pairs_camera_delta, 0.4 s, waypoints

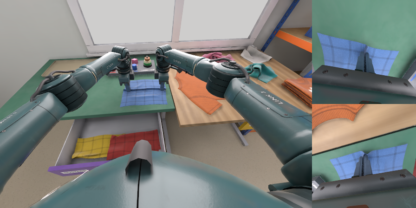R 36 -93 684, 0 66 75, 6 75 -66, 2. L -159 -85 678, -1 66 75, -5 -75 66, 2. Base. Head -6 49. Camera 1245, 0 -66 -75

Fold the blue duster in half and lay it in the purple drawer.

R: position x=+0 y=+3 z=+1 rotation rx=-0.4 ry=-0.3 rz=+0.0 grip=+1 | L: position x=-1 y=+3 z=+0 rotation rx=-0.6 ry=-0.1 rz=-0.4 grip=+1 | base forward=+0 left=+0 turn_left=+0.0 | head pan=+0.1 tilt=+0.0
